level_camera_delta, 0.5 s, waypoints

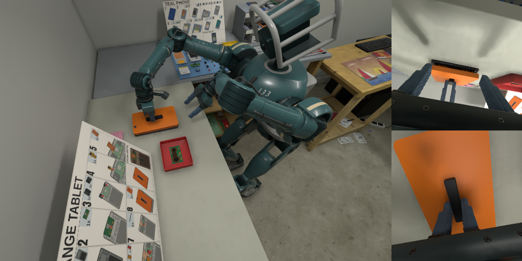R -212 626 565, 1 100 1, 26 0 -97, 17. L -38 617 612, -71 68 -19, 25 -1 -97, 86. Base. Camera 1516, -1 79 61, 100 1 0

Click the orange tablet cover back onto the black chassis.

R500510501501501500483 L500500500 B500500500
